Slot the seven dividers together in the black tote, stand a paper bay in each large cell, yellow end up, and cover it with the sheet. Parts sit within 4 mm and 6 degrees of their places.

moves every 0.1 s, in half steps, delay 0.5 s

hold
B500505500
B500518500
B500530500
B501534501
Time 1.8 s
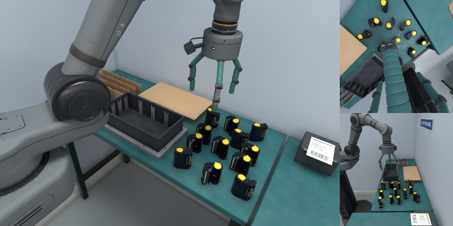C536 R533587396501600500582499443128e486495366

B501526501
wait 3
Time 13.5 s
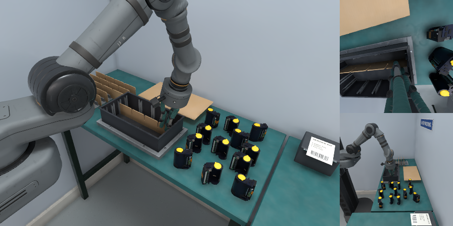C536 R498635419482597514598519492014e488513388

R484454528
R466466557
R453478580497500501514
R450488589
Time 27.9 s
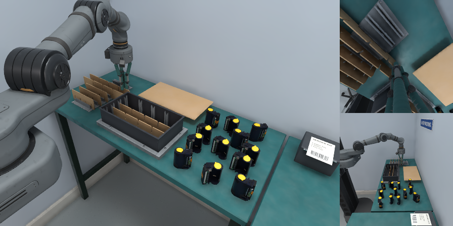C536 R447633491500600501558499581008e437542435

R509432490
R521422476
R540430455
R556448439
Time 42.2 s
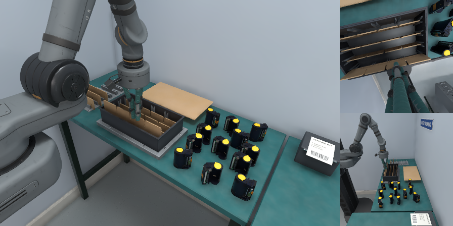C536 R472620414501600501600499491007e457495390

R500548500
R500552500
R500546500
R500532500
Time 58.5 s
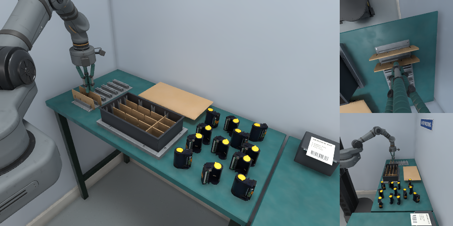C536 R408633482500600501400500509008e406526433

R501456498
R509430494500494500500
R519418486498488499500
R534428475497478501500
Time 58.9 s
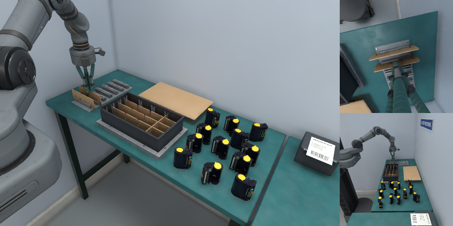C536 R408633482500600501400500509007e406526433

R545450465497468501500
R553468461500464500500
R552478458500464500500
R551486460497464501500
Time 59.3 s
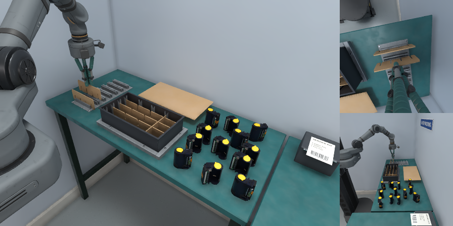C536 R410619481501600501400501505007e407517429

R551490460497464501500
R553494461498464499500
R553496461500464500500
R550496461500464500500
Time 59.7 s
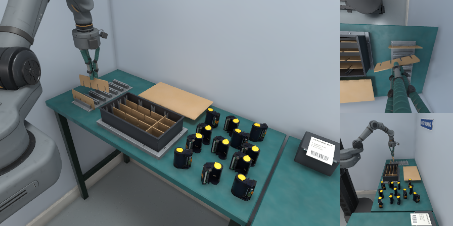C536 R422610471500600501403500476007e414508421

R550496461498466499500
R551498460498466499500
R551498460500464500500
R551496460500464500500
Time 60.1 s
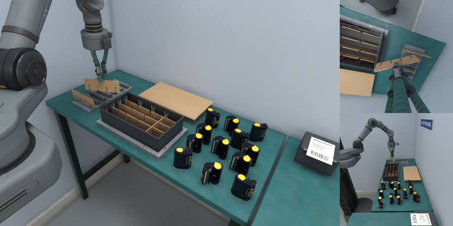C536 R432609464500600501411501454007e421503416

R553496461498464499500
R550496461498464499500
R550498461500464500500
R553498461500464500500
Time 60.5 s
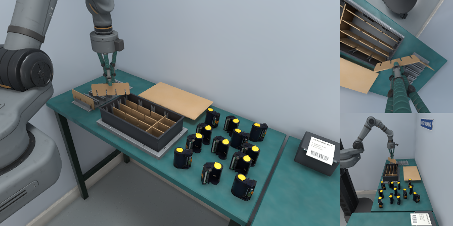C536 R444609454500600501429501429007e428500411

R551498460497466501500
R550498461498466499500
R550500461500464500500
R549502463500466500500
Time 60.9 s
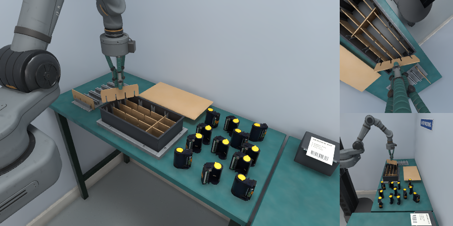C536 R454608447501600501448501415007e435497405

R544504467500470500500
R533506476500478500500
R520508485500486500500
R510506492498492499500
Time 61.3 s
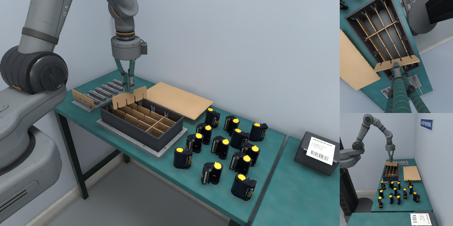C536 R465608438501600500472501404007e443495400

hold
hold
hold
hold
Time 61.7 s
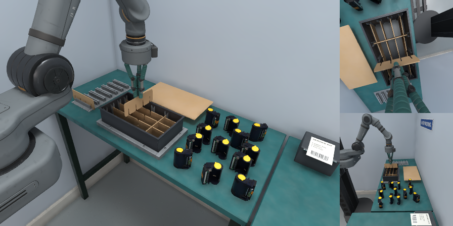C536 R473609432500600501490501401007e449495397

hold
hold
R500516500503500499500
R499532497
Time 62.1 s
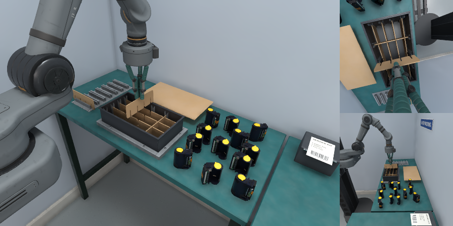C536 R473609432501600500491500400007e449496397

R499542497
R500544500
R500546500
R500546500
R501546498
R501544498
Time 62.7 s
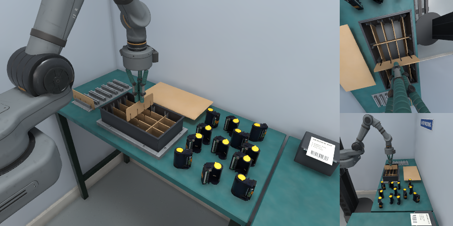C536 R473616432501600501491501400007e450497399

R498536499
R498528499
R498516499
hold
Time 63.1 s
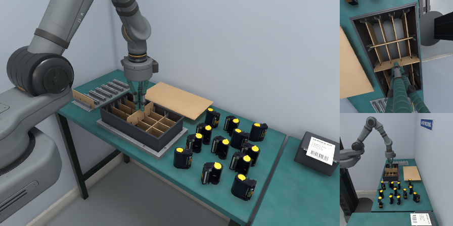C536 R473625432501600501491501400007e454503405

hold
hold
R501500498500500500510
R501500498500500500507
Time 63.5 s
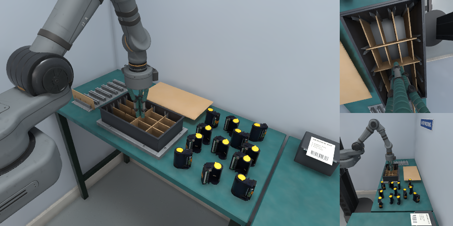C536 R473632432501600501491501400007e456507408

hold
R500500500
R499488502
R499468502
R490456508500506500500
